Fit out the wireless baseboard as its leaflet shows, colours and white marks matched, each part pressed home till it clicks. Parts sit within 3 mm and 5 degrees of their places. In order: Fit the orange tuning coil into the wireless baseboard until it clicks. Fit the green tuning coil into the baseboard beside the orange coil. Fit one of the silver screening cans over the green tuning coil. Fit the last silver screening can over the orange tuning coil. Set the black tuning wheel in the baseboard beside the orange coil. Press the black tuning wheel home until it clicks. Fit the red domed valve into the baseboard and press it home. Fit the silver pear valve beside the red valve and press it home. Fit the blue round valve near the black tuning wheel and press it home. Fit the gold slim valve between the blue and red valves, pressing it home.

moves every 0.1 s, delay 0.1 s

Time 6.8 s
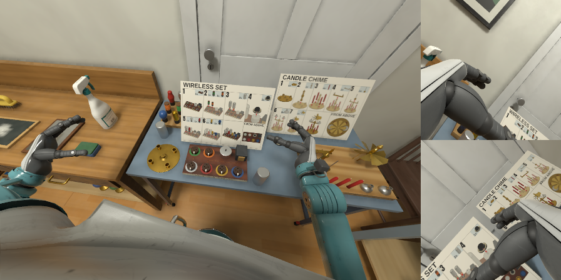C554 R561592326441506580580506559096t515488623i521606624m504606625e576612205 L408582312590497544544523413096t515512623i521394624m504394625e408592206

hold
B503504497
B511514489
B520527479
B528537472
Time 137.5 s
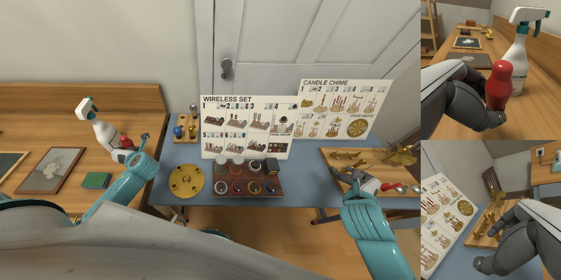C554 R612613301502555584600500497025t515519624i515575626m506544574e595602191 L418628330483566573598506517025t515473624i521433625m504433625e414608238

L500501500500499500500
hold
hold
B500498500
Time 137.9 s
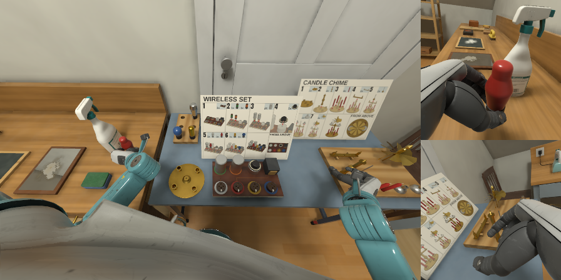C554 R612613301502555584600500497025t515519624i515575626m506544574e595602191 L418628329482566573598506518025t515473624i521433625m504433625e414608238

B500492500
B500483500
B500474500
B501465499
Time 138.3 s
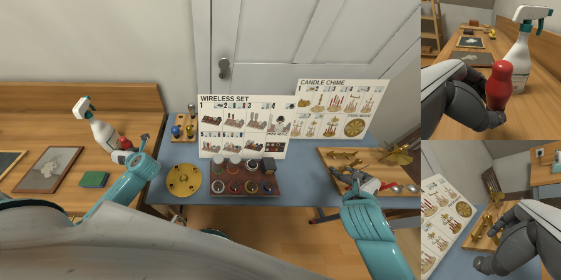C554 R612613301502555584600500497025t515519624i515575626m506544574e595602191 L418628330482566573598506518025t515473624i521433625m504433625e415608238

B501458499
B501451500
B500445500
B500440499
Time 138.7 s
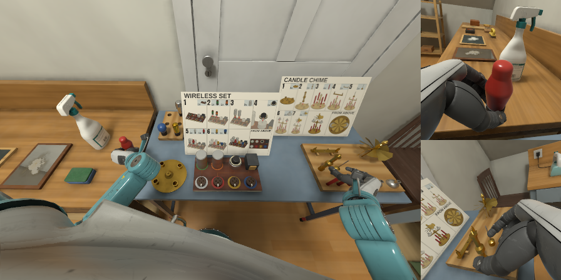C554 R612613301502555584600500497025t515519624i515575626m506544574e595602191 L418628329482566573598506518025t515473624i521433625m504433625e415608238

B501436499
B501434500
B501432500
B501432499
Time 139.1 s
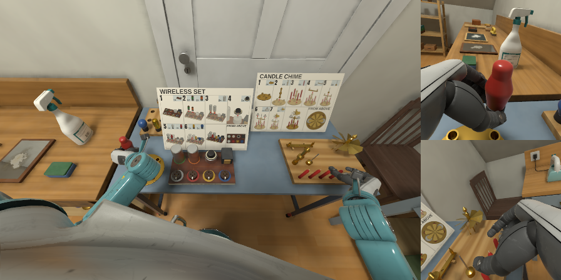C554 R612613301502555584600500497025t515519624i515575626m506544574e595602191 L418628329482566573598506518025t515473624i521433625m504433625e414608238

B501432499
L500500500 B501434499
B501437499
B500441499
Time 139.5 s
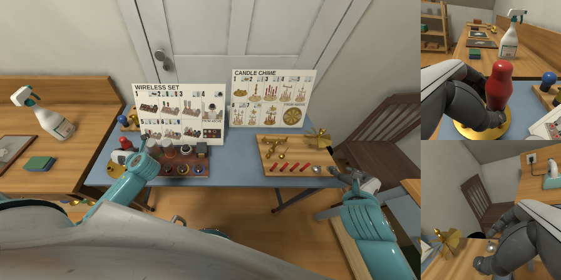C554 R612613301502555584600500497025t515519624i515575626m506544574e595602191 L418628330482566573598507518025t515473624i521433625m504433625e414608238

B500446500
B501453500
B501460500
B500467500
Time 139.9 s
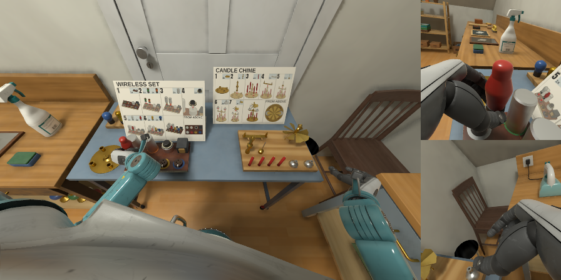C554 R612614301502555584600500497025t515519624i515575626m506544574e595602191 L418628329482566573598507518025t515473624i521433625m504433625e414608238

B500475500
B500484499
B500493499
hold
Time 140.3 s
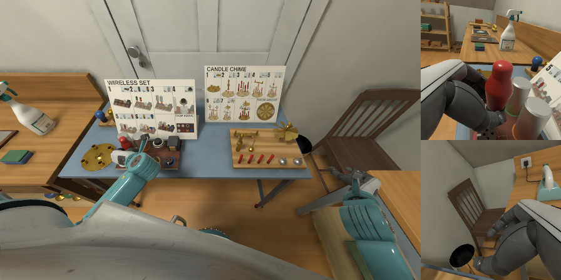C554 R612614301502555584600500497025t515519624i515575626m506544574e595602191 L418628329482566573598507518025t515473624i521433625m504433625e414608238

hold
hold
hold
L501510497
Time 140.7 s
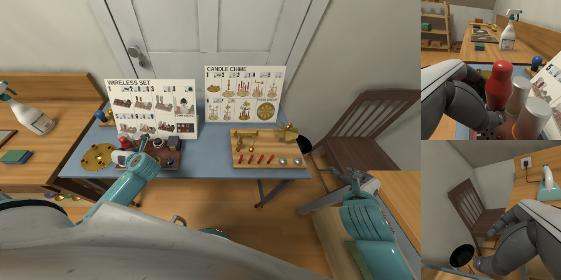C554 R612613301502555584600500497025t515519624i515575626m506544574e595602191 L418628329482566573598506518025t515473624i521433625m504433625e414608238

L501520495
L501525496500499501500
L501522498
L501516499
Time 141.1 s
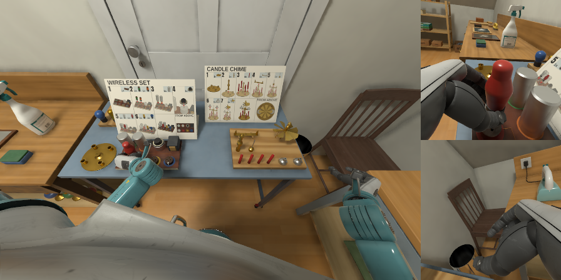C554 R612613301502555584600500497025t515519624i515575626m506544574e595602191 L418637328481565573598507519025t515473624i521433625m504433625e416608236

L500511499
L500508500e498499502
L500506500
L500504500499500500500
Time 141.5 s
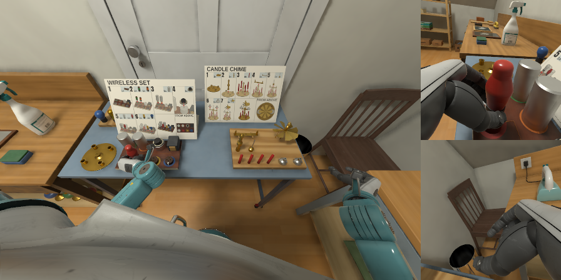C554 R612614301502555584600500497025t515519624i515575626m506544574e595602191 L418640328481565573598507519025t515473624i521433625m504433625e416608236

hold
hold
L500504500499502499500
L500506500500503499500
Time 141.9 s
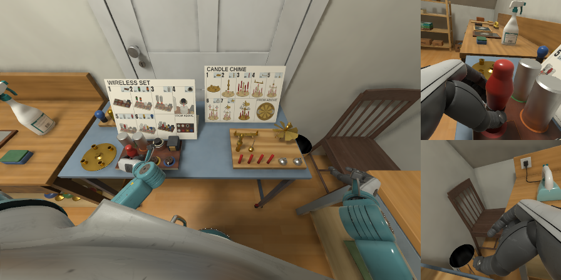C554 R612614301502555584600500497025t515519624i515575626m506544574e595602191 L418641328482566573598507518025t516473624i521433625m504433625e416608236

L500508500500503500500
L500508500499503500500
L500506500
hold
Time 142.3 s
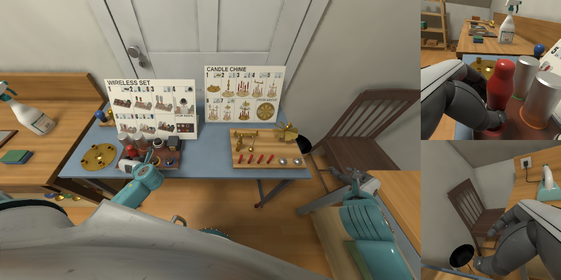C554 R612614301502555584600500497025t515519624i515575626m506544574e595602191 L418642328484566574599507515025t516473624i521433625m504433625e414607235

hold
L500503500499498500500t500489497i499507498m500504499
L501501500499496500500t499500500i500501500m500501500
L501500500500496500500t500501500i500499500m500499500
Lt500501500i500498500m500498500
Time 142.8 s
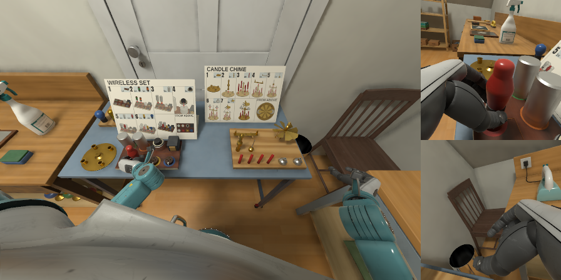C554 R612614301502555584600500497025t515519624i515575626m506544574e595602191 L418642328482566573598507518027t516474625i521432625m504433625e416608236

L500499500t500502500i500498500m500498500
L500498500t500502500i500498500m500497500
L500495500500497497500t500503500i500497500m500497500
L500493500501495495500t500503500i500499500m500498500
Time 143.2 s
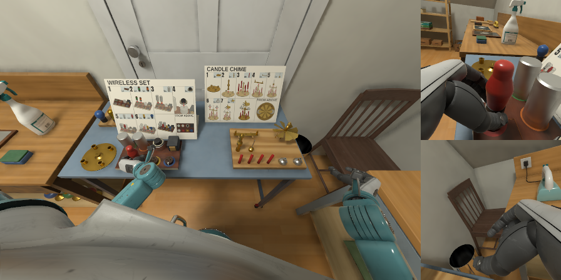C554 R612613301502555584600500497025t515519624i515575626m506544574e595602191 L418641328481566573598507519032t516476625i521429625m504430625e417609236

L500494500501497496500t500502500
Lt499501500
hold
Lt499496500i500503500m500503500
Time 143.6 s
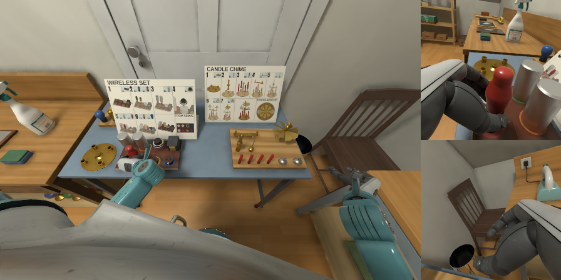C554 R612613301502555584600500497025t515519624i515575626m506544574e595602191 L418639328481566573597502523035t515479625i521429625m504428625e418609236

Lt500490500i500509500m500508500
Lt500497500i500502500m500501500
Lt501489497i500507498m500503499
Lt502479493i499512496m500505497
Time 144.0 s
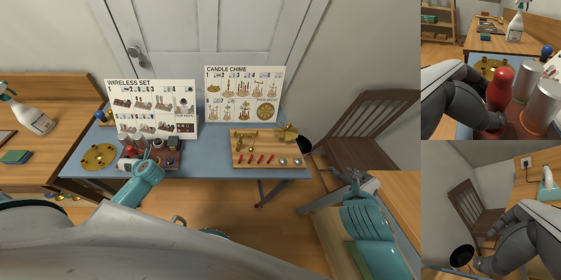C554 R612614301502555584600500497025t515519624i515575626m506544574e595602191 L418639328481566573597502523027t515474625i521432625m504432625e418609236

Lt503472490i499518494m500509497
Lt503474491
L500500500t503474491i499519494m500510497
L500501500
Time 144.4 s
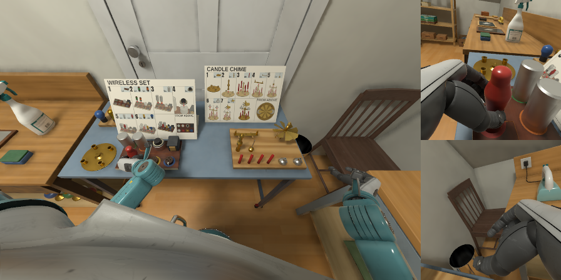C554 R612614301502555584600500497025t515519624i515575626m506544574e595602191 L418639328481566573597502523024t515472624i521433625m504433625e418609236

hold
L500503500
L500505500500502500500
L500507500500504499500
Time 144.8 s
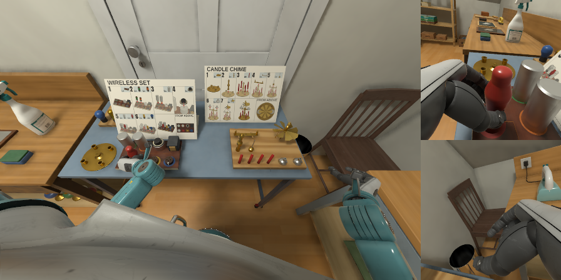C554 R612614301502555584600500497025t515519624i515575626m506544574e595602191 L418640328482565573598503522024t516472624i520433625m504433625e418609235

L500511499499506499500
L500513499499506499500t500474490m501508497
L500515499499506500500
L500516500499504499500t499473490m500508498e492497499
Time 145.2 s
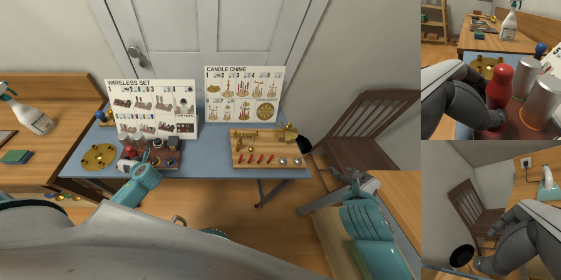C554 R612614301502555584600500497025t515519624i515575626m506544574e595602191 L418642328488565575599502514023t519471624i521433625m505433624e414607233

L500515501499502499500
L500516500
hold
hold
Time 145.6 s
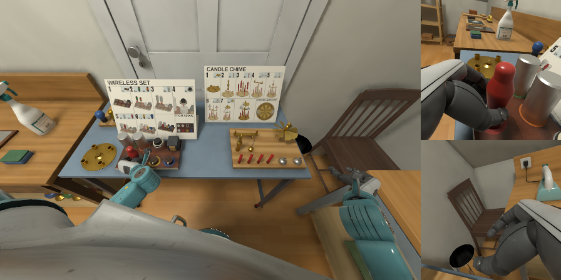C554 R612614301502555584600500497025t515519624i515575626m506544574e595602192 L418642328489564576599503512023t521471624i521433625m504433624e412606234

L500510501
L500505501497498499500
L500501501498496499500
L500499501499495499500
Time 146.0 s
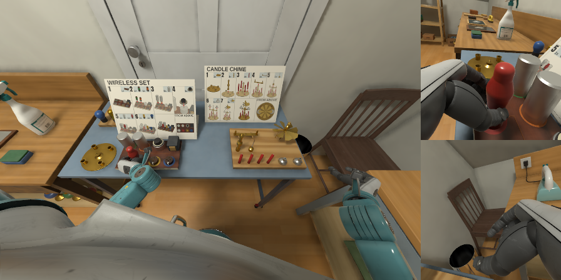C554 R612613301502555584600500497025t515519624i515575626m506544574e595602191 L418642328487565575599502515023t520471624i521433625m504433625e414607234

L500499501499496499500
hold
Lt500479493i500516495m501508497
hold
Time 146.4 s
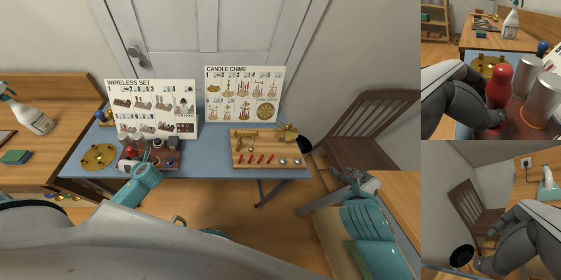C554 R612613301502555584600500497025t515519624i515575626m506544574e595602191 L418642328486566574598501518024t519471624i521433625m504432625e416608234

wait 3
L498500501
hold
Lt501476492
Lt502474490i499518494m500509497
hold
hold
L498503501500501501500
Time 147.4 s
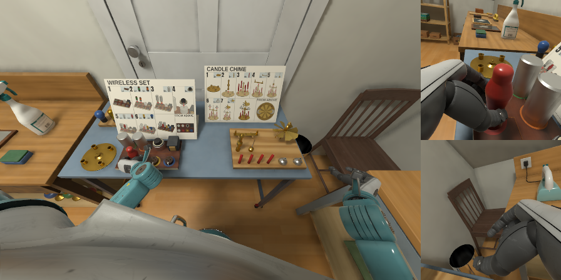C554 R612613301502555584600500497025t515519624i515575626m506544574e595602191 L418642328486566574598501518023t519471624i520433625m503433625e415608234

L498506501500502501500
L498508500500502500500
L498508501500502500500t501480494i500513496m501507498
L499508501t500493499i500505499m500502500
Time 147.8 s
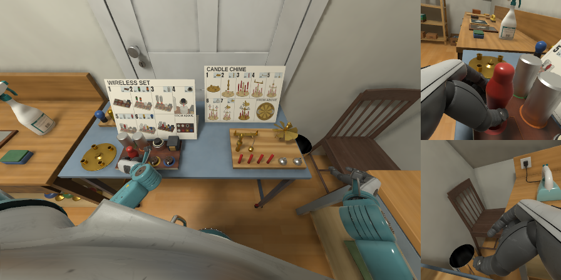C554 R612614301502555584600500497025t515519624i515575626m506544574e595602191 L418642328488565575599502515023t521472624i521434625m504433624e414607234

Lt499500500i499499500m500499500
L499507502t498501500i499498500m500498500
L499505502t498501500i499498500m500497500
L500499501499499500500t498501499i500498500m500497500
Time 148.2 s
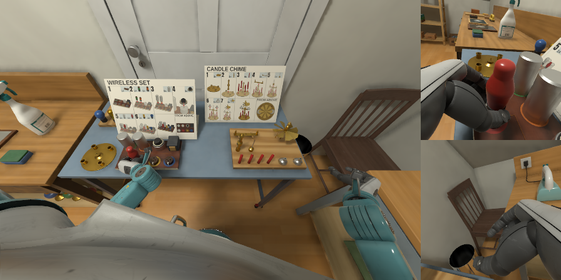C554 R612613301502555584600500497025t515519624i515575626m506544574e595602191 L418643328488566574599502514028t521475624i520431625m504432624e414607233

L500497500500498500500t498505500i500495500m499493501
Lt496508500i501493500m500493501
Lt496507500i501495500m500495501
Lt497503500
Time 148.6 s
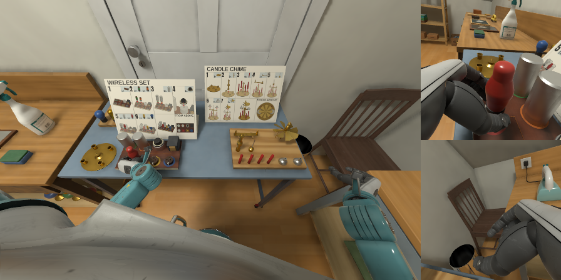C554 R612613301502555584600500497025t515519624i515575626m506544574e595602191 L418643328486566574599502516042t517482624i521425625m504424625e415607234

hold
hold
Lt499500500
hold
L501500500
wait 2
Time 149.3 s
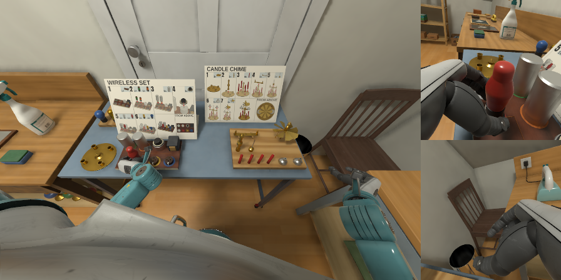C554 R612613301502555584600500497025t515519624i515575626m506544574e595602191 L418643328486566574599502516043t515483624i521424625m504424625e415608234

hold
L502492491
L503483482500499500500e495496488
L504477478e494494485
L502474481500500500500e493493487
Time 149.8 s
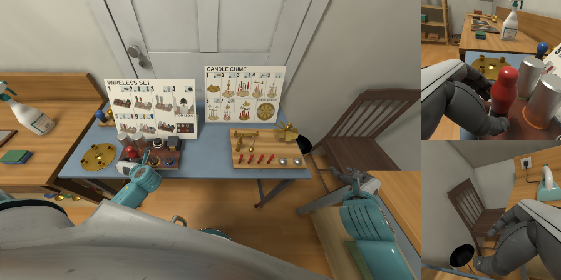C554 R612613301502555584600500497025t515519624i515575626m506544574e595602191 L419638323486566574599502517043t515483624i521424625m504424625e414606230

L497467491500504500500e485491492
L490461503500509500500e476487499
L484457515500513501500e467482507
L481457522500515501500e462477511
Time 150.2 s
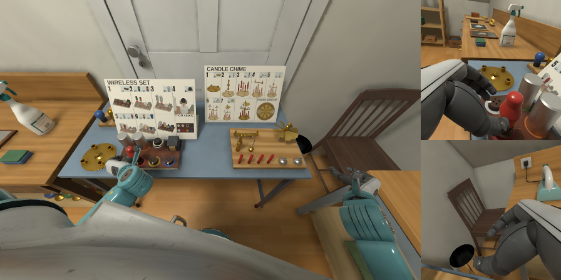C554 R612613301502555584600500497025t515519624i515575626m506544574e595602191 L417623321493566575600502508043t515483624i521424625m504424625e404601228

L479465526500517501500
L478476528501518501500
L478492528501519501500
L479505526501518501500e473470499
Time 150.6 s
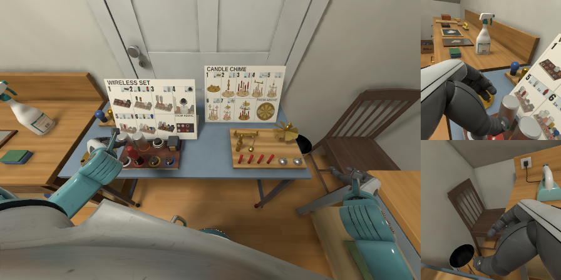C554 R612613301502555584600500497025t515519624i515575626m506544574e595602191 L409611332510566575599503483043t515483624i521424625m504424625e389589231

L482511521501514500500e481477500
L486510516501510500500e488485501
L492506508e495493501
hold
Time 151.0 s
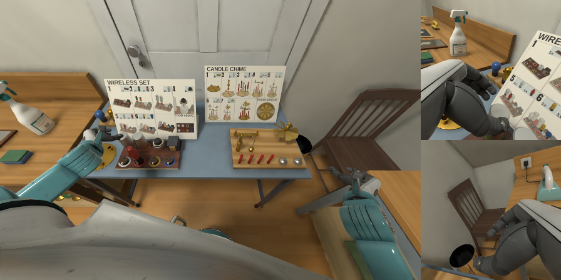C554 R612613301502555584600500497025t515519624i515575626m506544574e595602191 L403614340524565572594504465043t515483624i521424625m504424625e383581231

L500501500500500500500
hold
hold
B499502499
B498507496
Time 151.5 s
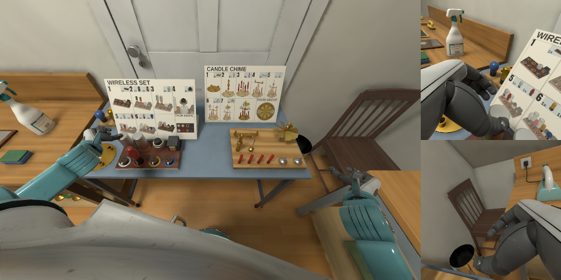C554 R612613301502555584600500497025t515519624i515575626m506544574e595602191 L403615340524565572593504465043t515483624i521424625m504424625e383581232

B496514492
B493522488
B491529484
B489536480
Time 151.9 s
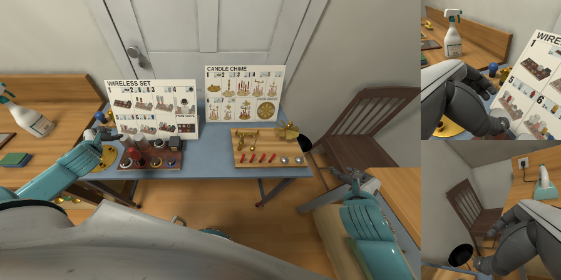C554 R612614301502555584600500497025t515519624i515575626m506544574e593602190 L403615340524565572594504465043t515483624i521424625m504424625e381581232

B488542477
B486548474
B485552471
B484557468
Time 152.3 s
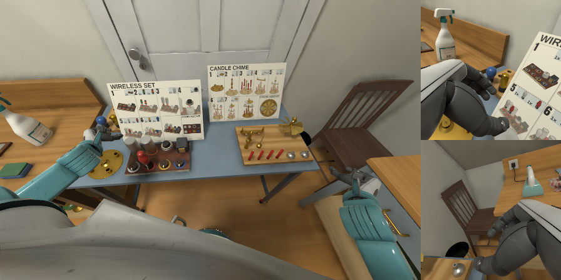C554 R612613301502555584600500497025t515519624i515575626m506544574e592602190 L403615340524565572594504465043t515483624i521424625m504424625e380581233

B483561466
B482564465
B481565464
B481567463
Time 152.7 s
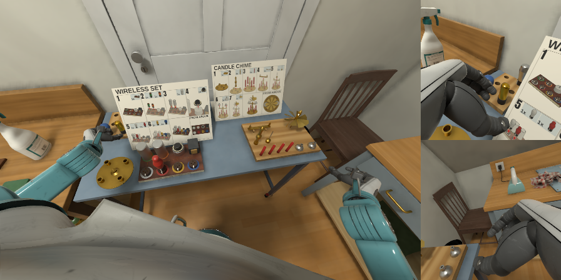C554 R612613301502555584600500497025t515519624i515575626m506544574e591602189 L403615340524565572594504465043t515483624i521424625m504424625e380581233

B481568462
B481567462
B481566463
B482564464
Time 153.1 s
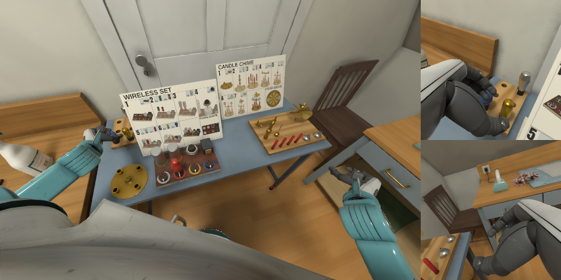C554 R612613301502555584600500497025t515519624i515575626m506544574e591602189 L403615340524565572594504465043t515483624i521424625m504424625e380581233

B483562466
B484558468
B485553470
B486548473
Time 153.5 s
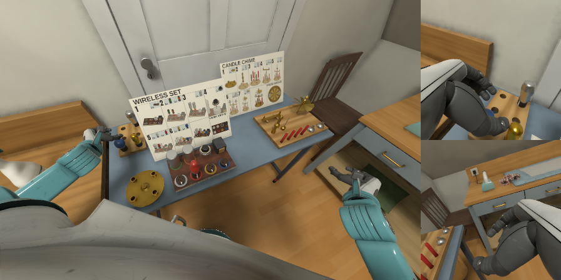C554 R612613301502555584600500497025t515519624i515575626m506544574e592602190 L403615340524565572594504465043t515483624i521424625m504424625e381581233

B487543476
B489537480
B491530483
B493523487
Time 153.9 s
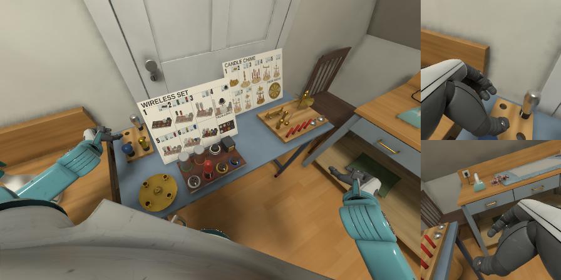C554 R612613301502555584600500497025t515519624i515575626m506544574e594602190 L403615340524565572594504465043t515483624i521424625m504424625e383581232

B495516491
B497509495
hold
hold
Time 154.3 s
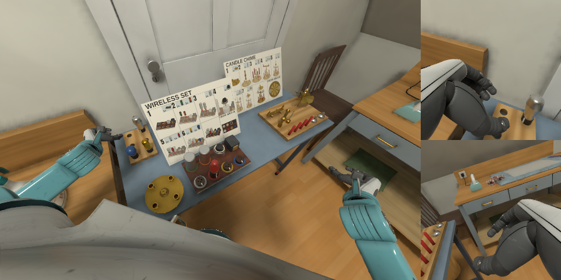C554 R612613301502555584600500497025t515519624i515575626m506544574e596602191 L403615340524565572593504465043t515483624i521424625m504424625e384581232

hold
hold
hold
L491496512500504500500
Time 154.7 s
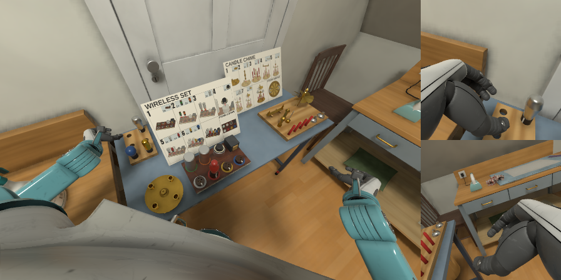C554 R612613301502555584600500497025t515519624i515575626m506544574e595602191 L403615340524565572594504465043t515483624i521424625m504424625e383581232

L482493524500508500500
L474492535500513501500e479471523
L470493541501516501500e478464529
L471499539501518500500
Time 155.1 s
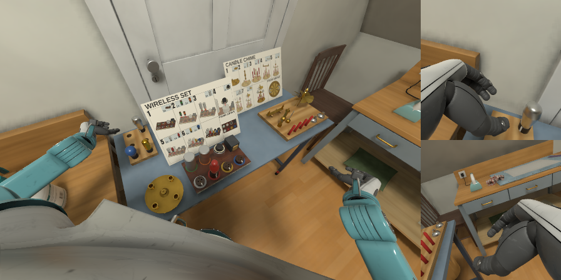C554 R612613301502555584600500497025t515519624i515575626m506544574e595602191 L395612351534565568588505452043t515483624i521424625m504424625e376570240

L476508532501519500500
L484523518502519500500
L492533507502517501500
L497534499501514501500
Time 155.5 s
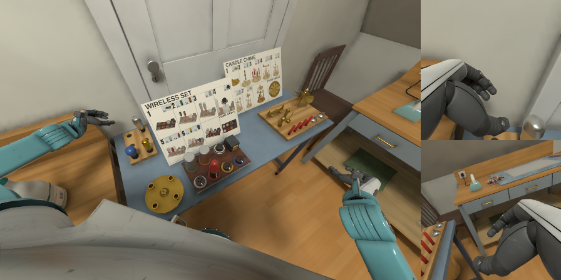C554 R612614301502555584600500497025t515519624i515575626m506544574e595602191 L387618362551564558572506430043t515483624i521424625m504424625e373564251

L499527497500511500500
L500516498500506500500
hold
hold
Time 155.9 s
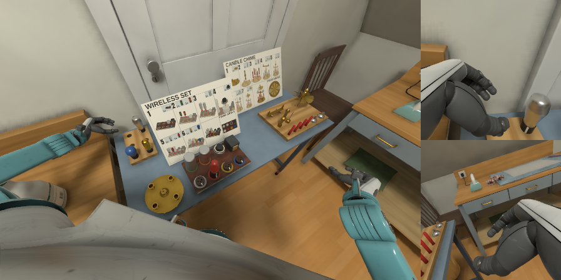C554 R612614301502555584600500497025t515519624i515575626m506544574e595602191 L387627361558564551562507422043t515483624i521424625m504424625e374566254

hold
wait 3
L501500500
hold
hold
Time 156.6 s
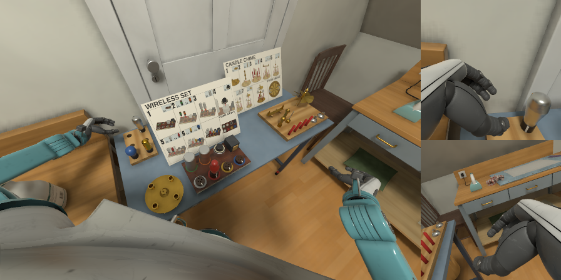C554 R612614301502555584600500497025t515519624i515575626m506544574e595602191 L388627361557564551562507422043t515483624i521424625m504424625e374566254

hold
L509510507
L519519514500499500500
L525524519
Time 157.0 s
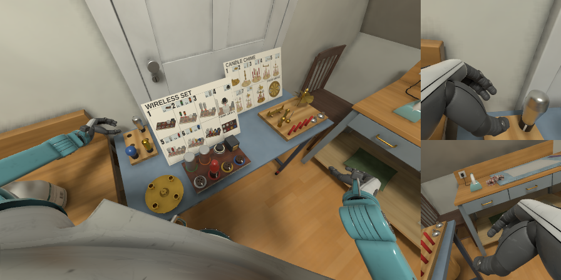C554 R612614301502555584600500497025t515519624i515575626m506544574e595602191 L391631364557564551562507422043t515483624i521424625m504424625e377571256

L526525519500499500500
L523523517
L520521515499499500500
L517518514
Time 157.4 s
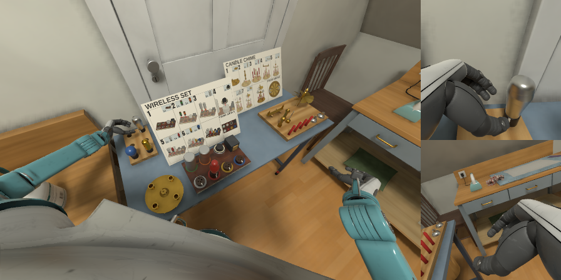C554 R612613301502555584600500497025t515519624i515575626m506544574e595602191 L401641371557564552563506423043t515483624i521424625m504424625e384581263

L515516513
L513514511
L511512509
L506507505
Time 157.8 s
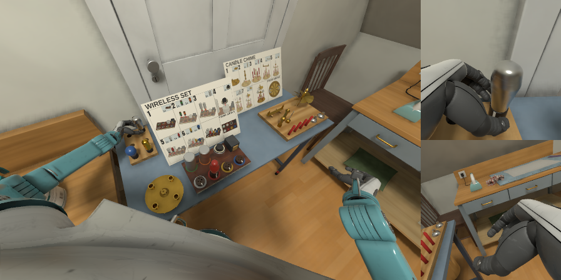C554 R612613301502555584600500497025t515519624i515575626m506544574e595602191 L406647376556564552564506423043t515483624i521424625m504424625e390587268

L502502502
hold
L500500500
hold
Lt500495500i500506500m500506500
Lt500489500i500511500m500511500
